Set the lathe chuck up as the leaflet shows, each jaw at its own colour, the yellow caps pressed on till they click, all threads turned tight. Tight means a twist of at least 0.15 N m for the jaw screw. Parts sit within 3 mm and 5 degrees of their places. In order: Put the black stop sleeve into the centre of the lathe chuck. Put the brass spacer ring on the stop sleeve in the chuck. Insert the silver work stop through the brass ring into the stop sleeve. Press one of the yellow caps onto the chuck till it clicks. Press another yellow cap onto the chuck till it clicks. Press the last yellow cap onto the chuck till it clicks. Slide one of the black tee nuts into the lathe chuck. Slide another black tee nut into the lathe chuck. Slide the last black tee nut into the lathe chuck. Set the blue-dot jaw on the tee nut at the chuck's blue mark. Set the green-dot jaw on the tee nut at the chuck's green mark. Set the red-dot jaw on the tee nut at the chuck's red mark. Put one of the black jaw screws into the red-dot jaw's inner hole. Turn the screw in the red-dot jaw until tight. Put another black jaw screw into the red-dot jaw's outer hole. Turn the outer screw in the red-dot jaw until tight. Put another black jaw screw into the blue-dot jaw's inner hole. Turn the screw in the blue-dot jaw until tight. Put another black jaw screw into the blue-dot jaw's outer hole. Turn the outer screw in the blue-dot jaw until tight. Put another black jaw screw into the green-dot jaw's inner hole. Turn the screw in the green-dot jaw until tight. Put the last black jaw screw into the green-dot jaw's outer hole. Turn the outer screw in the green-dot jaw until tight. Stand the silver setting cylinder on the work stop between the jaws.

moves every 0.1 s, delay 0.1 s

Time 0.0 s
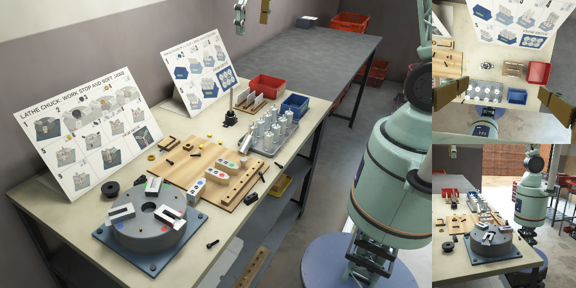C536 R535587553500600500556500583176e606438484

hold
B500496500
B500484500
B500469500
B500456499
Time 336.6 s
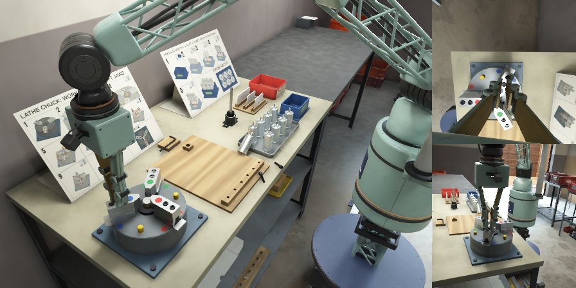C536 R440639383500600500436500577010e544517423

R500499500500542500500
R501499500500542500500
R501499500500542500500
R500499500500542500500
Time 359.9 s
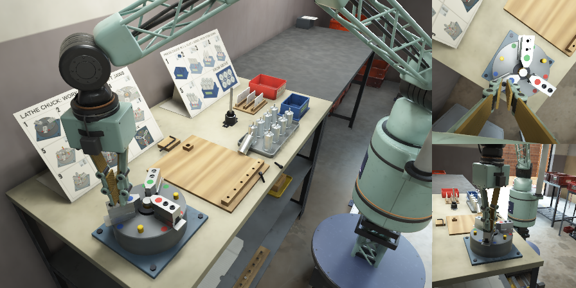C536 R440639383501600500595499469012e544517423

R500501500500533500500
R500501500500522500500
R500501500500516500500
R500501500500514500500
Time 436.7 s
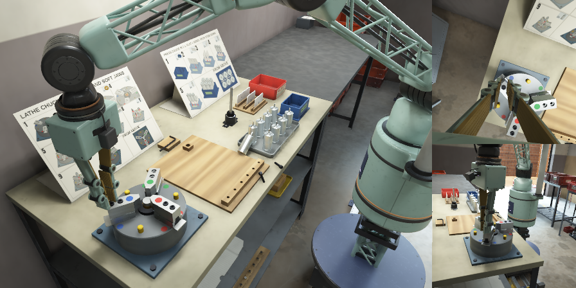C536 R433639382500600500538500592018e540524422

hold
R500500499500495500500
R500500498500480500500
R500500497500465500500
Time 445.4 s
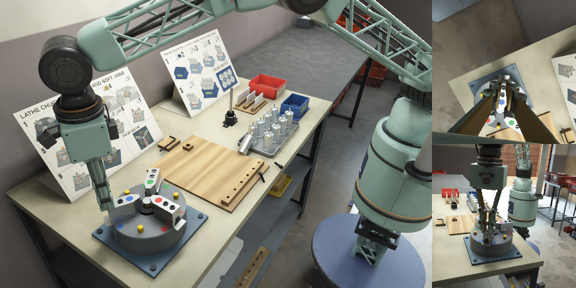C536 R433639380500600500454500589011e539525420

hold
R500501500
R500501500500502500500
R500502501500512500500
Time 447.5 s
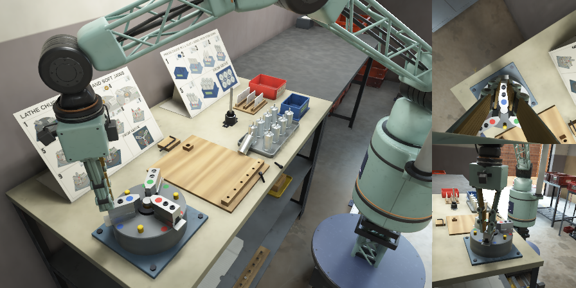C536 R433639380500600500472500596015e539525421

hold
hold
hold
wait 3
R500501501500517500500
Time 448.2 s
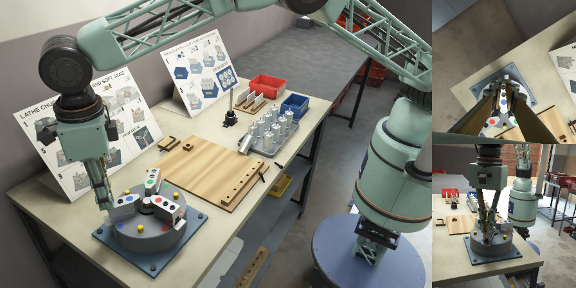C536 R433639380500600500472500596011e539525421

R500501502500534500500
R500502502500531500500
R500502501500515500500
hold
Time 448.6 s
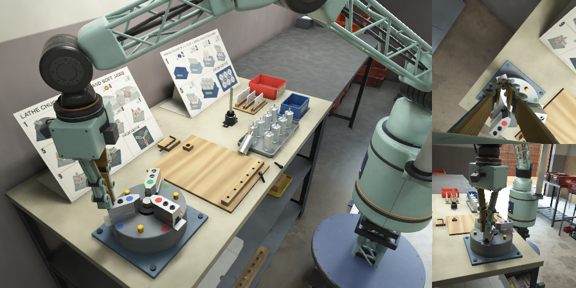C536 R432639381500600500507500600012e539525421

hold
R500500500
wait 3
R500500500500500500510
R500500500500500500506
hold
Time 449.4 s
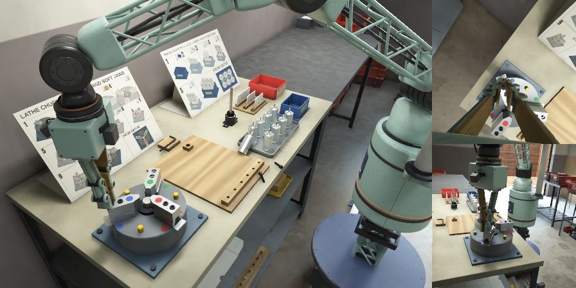C536 R432639381500600500507500600017e539525421

hold
hold
hold
hold
hold
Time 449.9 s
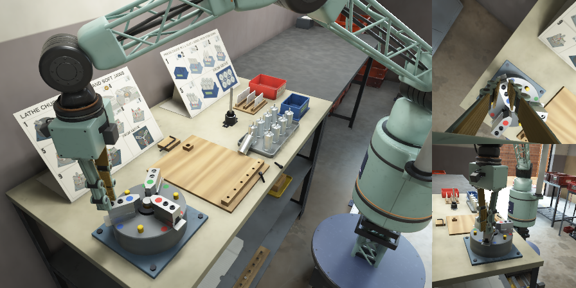C536 R432639381500600500507500600018e539525421

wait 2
R500499500
R500494500e500494500
R500489500e500488500
R500488500e500487500
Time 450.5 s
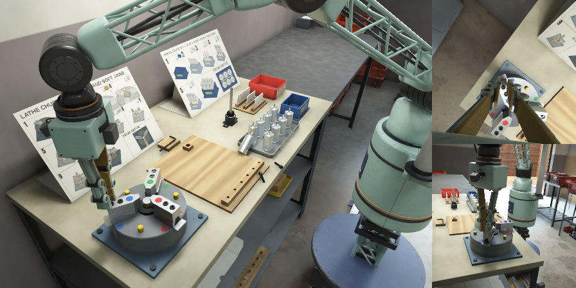C536 R432637381500600500507500600018e539523421

R500494500
R500500500
hold
hold
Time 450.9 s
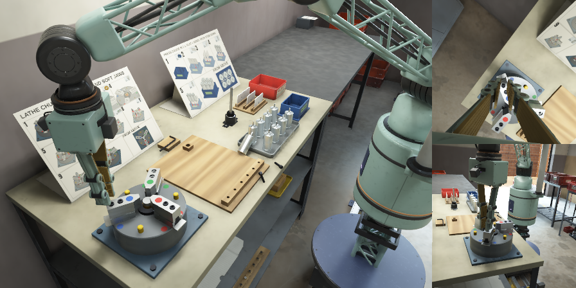C536 R432635381500600500507500600018e539521421

R500498500
R504491504500502500500
R510485510500504500504
R523486523500507500500
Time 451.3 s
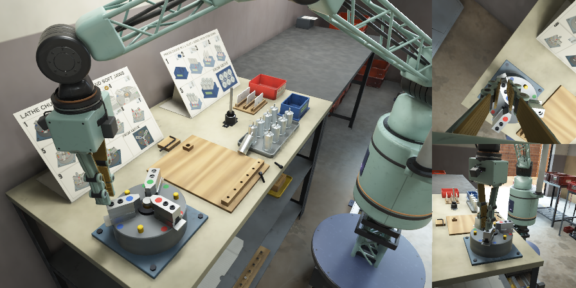C536 R433633382500600500509500600018e541517423

R534495534500510500500
R543499543500512500500
R546499545500513499500
R548501545500513499500
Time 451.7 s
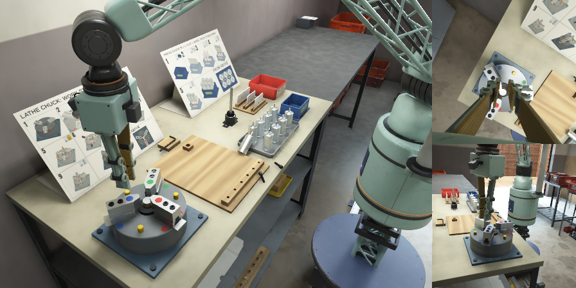C536 R448631397499600499523501597022e554497433

R548505544501513498500
R550510541501513498500
R550516539501513497500
R550522535501513497500
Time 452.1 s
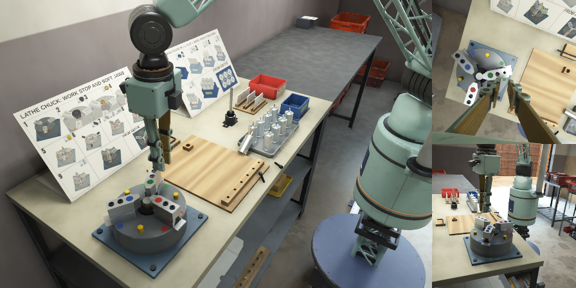C536 R468634414498600499542502591022e566482442

R550527531501513497500
R549530529501513498500
R550531528502513498500
R551528527501513498500
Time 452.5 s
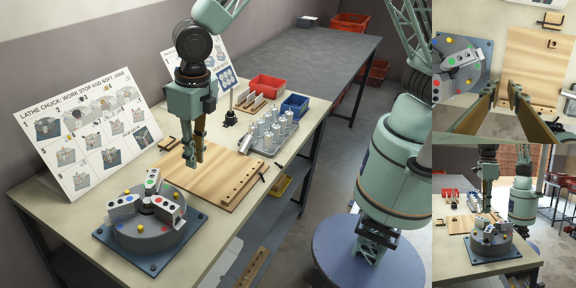C536 R489646428498600499558502581022e571476448

R554526526501513498500
R557520524501512498500
R560516521501511498500
R561512520501511498500
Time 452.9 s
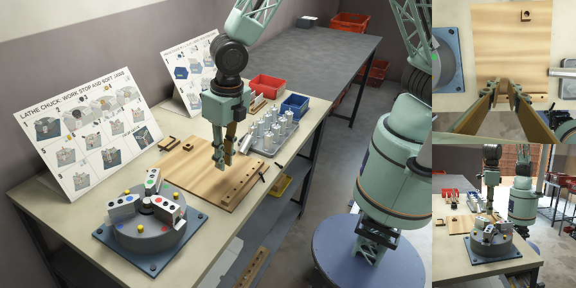C536 R512656438498600499572502569022e577471452

R561510519501510498500
R562508518501510498500
R561508518501510498500
R557508517501509497500
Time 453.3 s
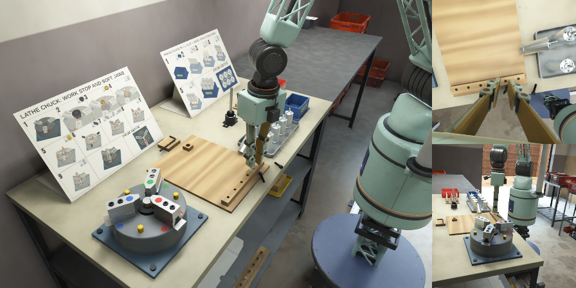C536 R534660445498600499581502559022e583467454

R549508514500508497500
R536507509
R523506505501502498500
R511503502
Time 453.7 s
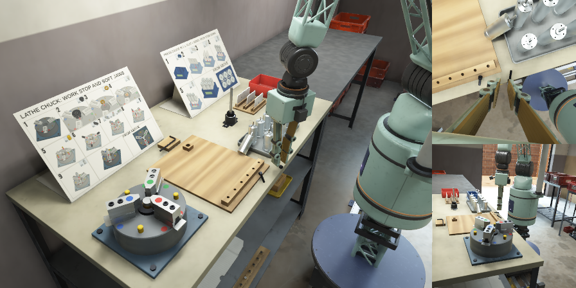C536 R555663451498600499587502550022e587464457

hold
hold
hold
R499501500500500499500
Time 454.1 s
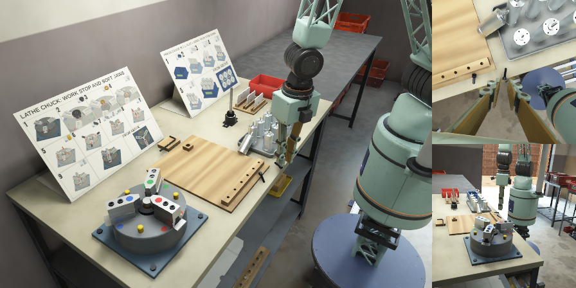C536 R558664452499600500587501549022e587464456

hold
R500505500
R500513500
R500518500
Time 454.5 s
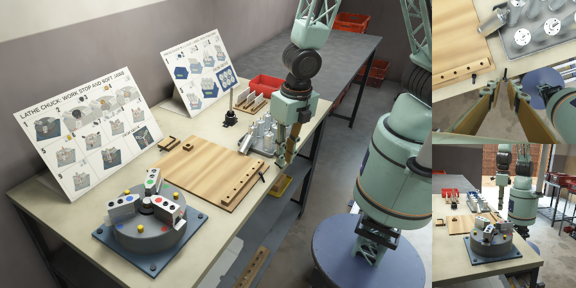C536 R558664452500600500587500549022e585465456

R500518500
R500512500
hold
R500501500500500500478
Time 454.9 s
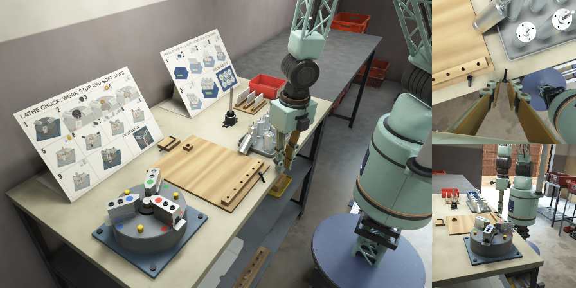C536 R558672452500600500587500549022e577471455

hold
R500500500
hold
hold
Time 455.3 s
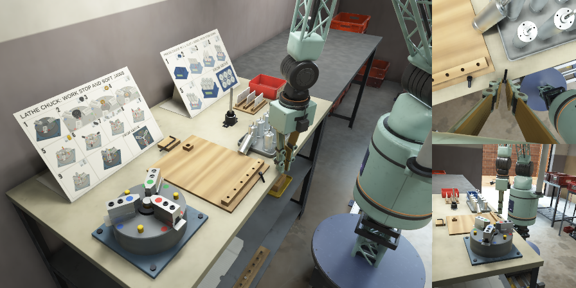C536 R558671452500600500587500549012e578470455

hold
R500494500
R499483499499500500500
R495477498498501499500
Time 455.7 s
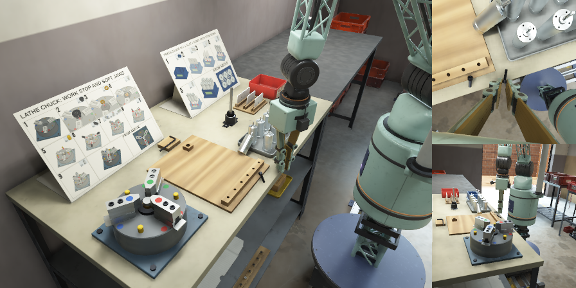C536 R558668452500600500587500549011e581468456

R487479495495502497500
R481484493493503495500
R474484489490505494500
R463483484485507493500
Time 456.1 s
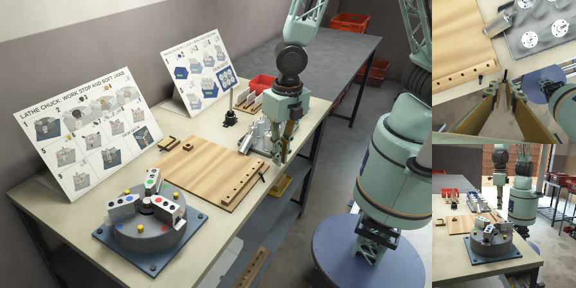C536 R551660449505600492589499545011e585465460

R451482480480509492500
R443481477476510492500
R440480476474511493500
R439480476473512494500
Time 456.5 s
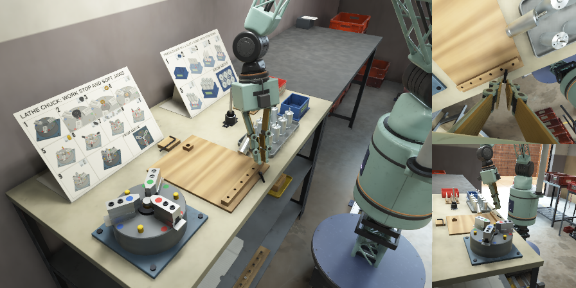C536 R529652440515592465594498533011e575471470

R439480476472512495500
R439480476472512496500
R439479476472513497500
R439479476471513498500
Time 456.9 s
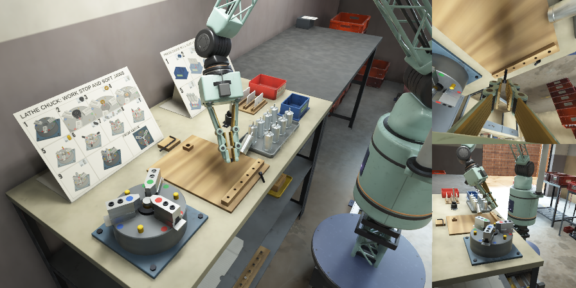C536 R505644430515574434598498519011e560484480

R440480476471513499500
R439480477471514499500
R439480477471514500500
R439480477471514502500
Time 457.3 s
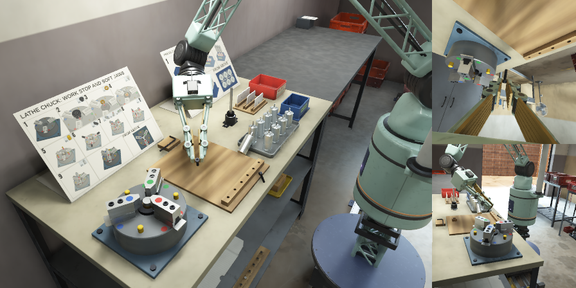C536 R480635420505546411600498505011e545501486

R441481478472514502500
R448486481475513502500
R459493485479511502500
R476506491486508502500
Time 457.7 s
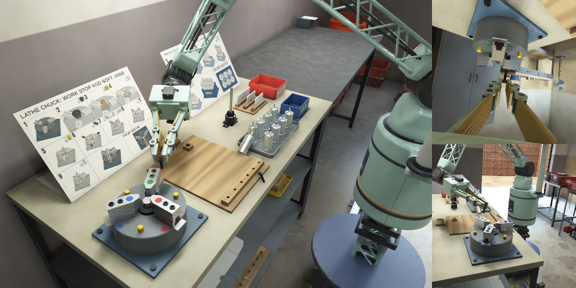C536 R459628412492517402600499492011e533518487

R490513497
R498510500
R500505500500502500500
hold
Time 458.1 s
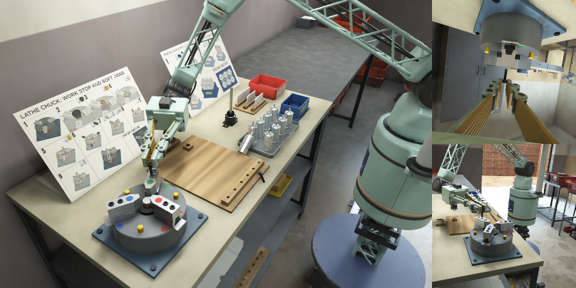C536 R456632411488510401599500488011e530524487

hold
R500500500
R500501500
R501502500
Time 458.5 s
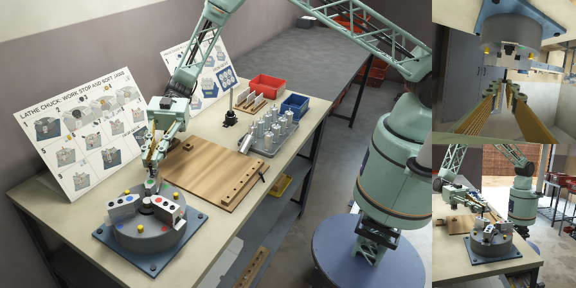C536 R456632411487511401599500487011e530523487

R501504500
R500505500
R499506500
R500505500
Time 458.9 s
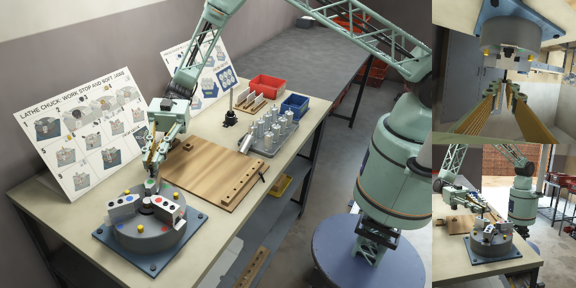C536 R456634411487511401599500487011e530524487

R500505500
R500505500
R500506500
R500506500
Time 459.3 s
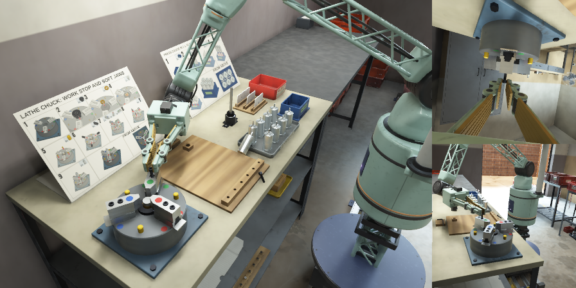C536 R456636411487511401599500487011e528527487

R500505500
R500505500
R500505500
R500506500
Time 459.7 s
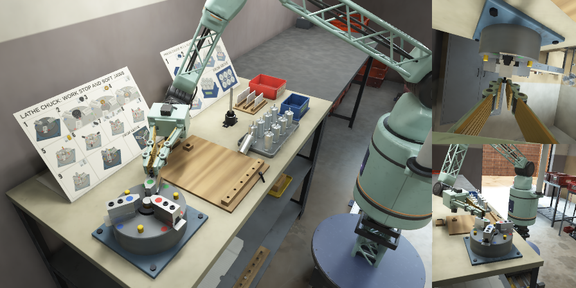C536 R456638411487511401599500487011e527528487

R500504500
hold
R500500500501500500500
hold
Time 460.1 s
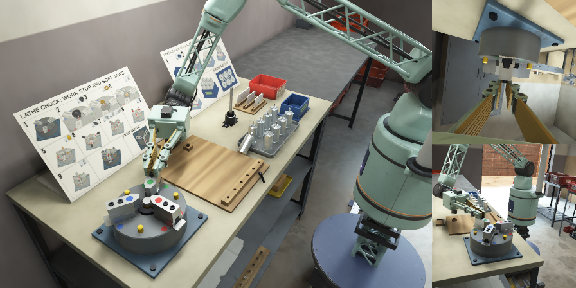C536 R456640411487511401599500487011e527529487

R500500500500500500510
R500500500500500500508
hold
hold
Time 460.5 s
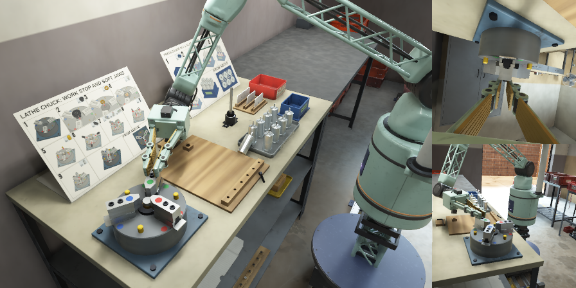C536 R456640411487511401599500487020e527529487

hold
hold
R501493500503495500500
R501488499508489500500
R501488499514481500500
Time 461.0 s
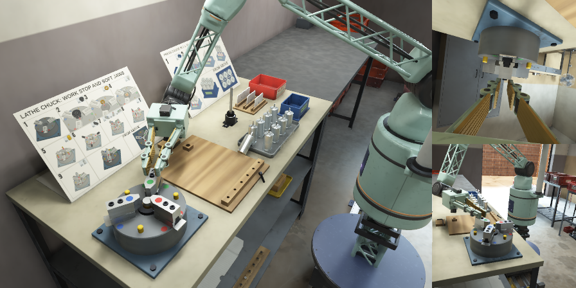C536 R457638411492513401600500492020e527528487

R501494498520474501500
R500497498522471503500
R500497498523470506500
R500498499522469509500
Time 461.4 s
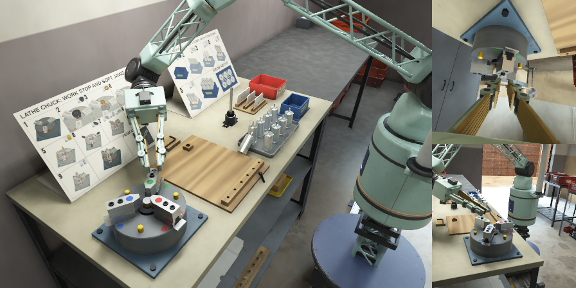C536 R457635410529543415594501533020e527528478

R501498499522468511500
R501498498521468513500
R501498497519468515500
R500499496517468518500
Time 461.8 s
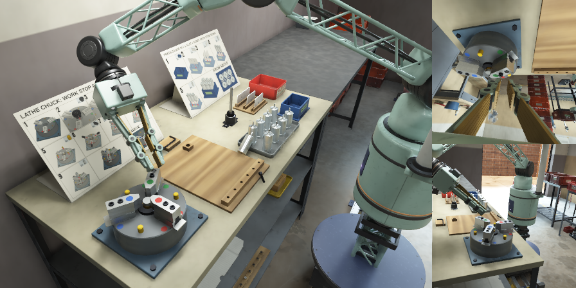C536 R457634410549571450570501571020e525531460

R500500496515468519500
R500500496513467521500
R499500496512467523500
R500499495509467524500
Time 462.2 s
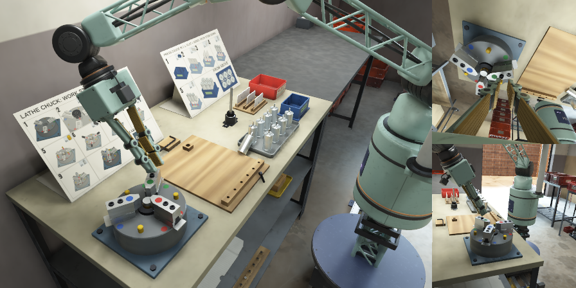C536 R456634409541590485532502595020e533522444

R500499495506468525500
R499500496503468526500
R500498495501471525500
R500499497500478519500
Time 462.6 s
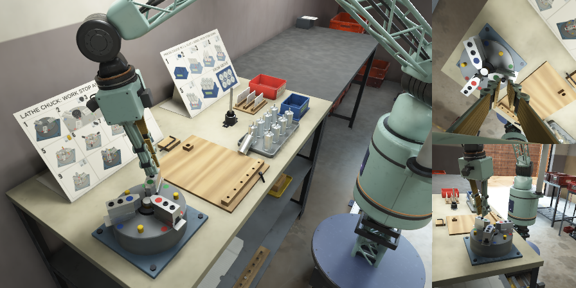C536 R456634407512599500487502599020e549501437

R500502498500485513500
R500503499
R500501499500498503500
hold
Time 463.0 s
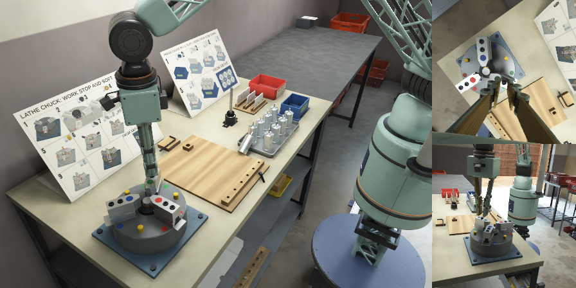C536 R456635407500600500474500597020e555494436

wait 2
R501501500
R501503500
R500505500
R500505500
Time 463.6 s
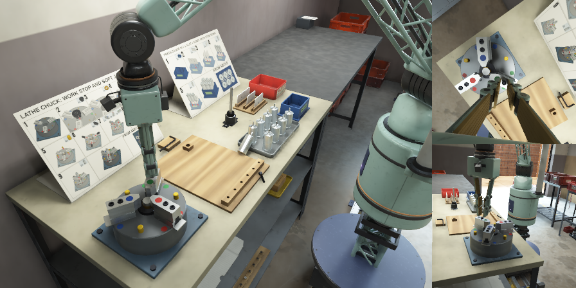C536 R456635407500600500474500597020e555494436

R500505500
R500505500
R500506500
R500505500
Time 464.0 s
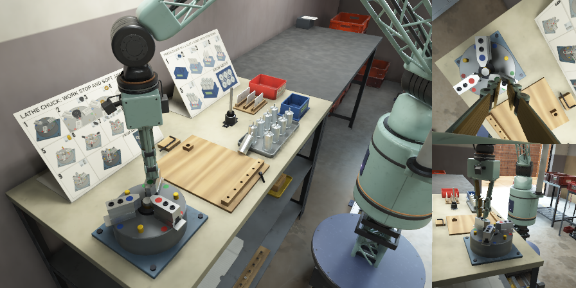C536 R456638407500600500474500597020e554495436

R500503500
R500503500
R500503500500500500497
R500500500500500500496
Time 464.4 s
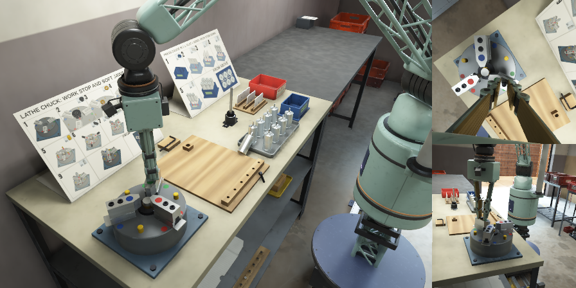C536 R456639407500600500474500597020e554495436

R500500500500500500508
hold
hold
hold
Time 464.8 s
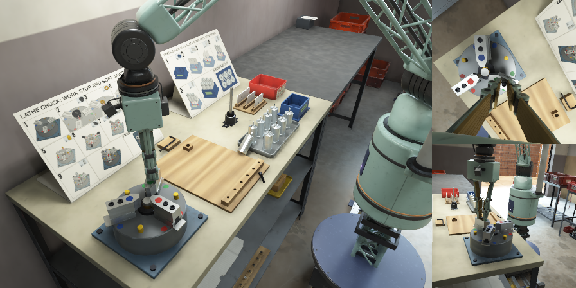C536 R456639407500600500474500597018e554495436

hold
hold
R500499500
R500499500500500500482
R500499500
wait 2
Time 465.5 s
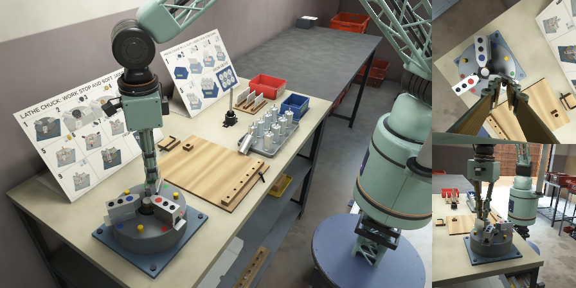C536 R456638407500600500474500597012e554495436

hold
hold
R500500500500503500500
R500500500500517500500
R500500500500533500500
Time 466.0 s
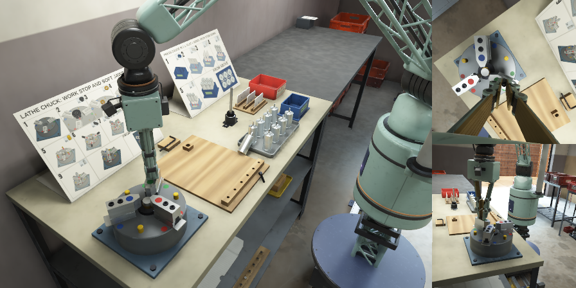C536 R456638407500600500478500598012e554495436

R500500500500541500500
R500500500500543500500
R500499500500543500500
R500499500500543500500
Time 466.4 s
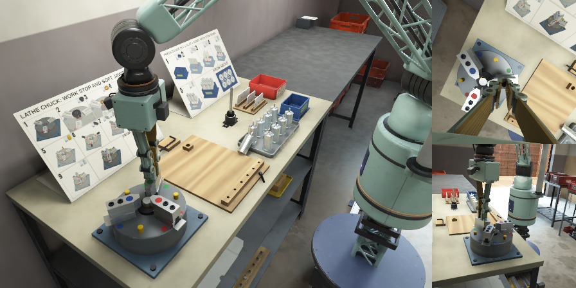C536 R456638407500600500537500593012e554495436

R500500500500542500500
R500500500500542500500
R500500500500543500500
R500499500500543500500
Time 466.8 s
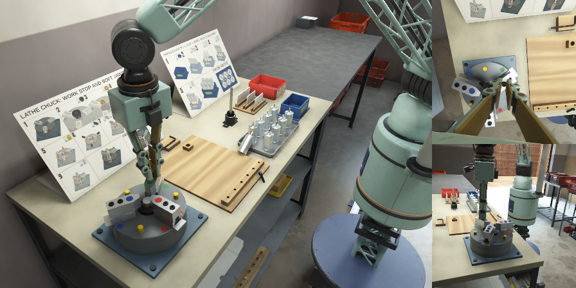C536 R456639407500600500584500554012e554495436

R500499500500543500500
R500499500499542500500
R500500500499542500500
R500500500500543500500
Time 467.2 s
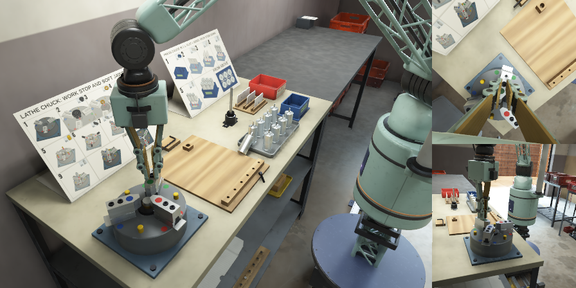C536 R456638407500600500600500495012e554495436

R500500500500543500500
R500499500500541500500
R500499500500527500500
hold
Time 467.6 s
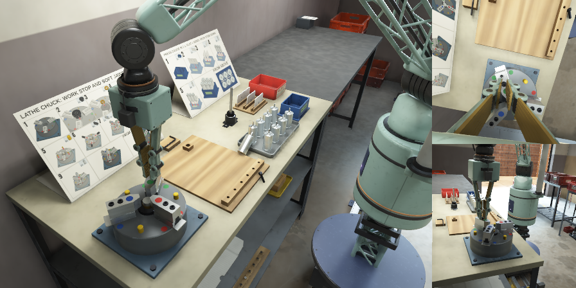C536 R456638407500600500579500439012e554495436

hold
R500499500500500500500
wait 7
R500499500500500500510
R500499500500500500506
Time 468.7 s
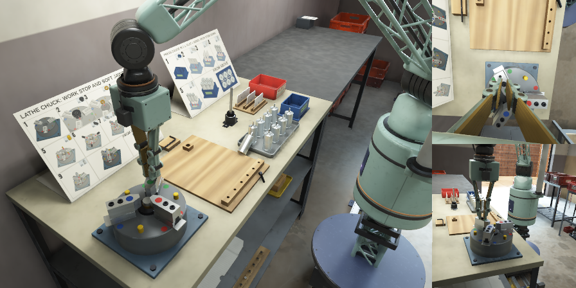C536 R456638407500600500577500436012e554495436

hold
hold
R500500500500492500500
R500500500500477500500
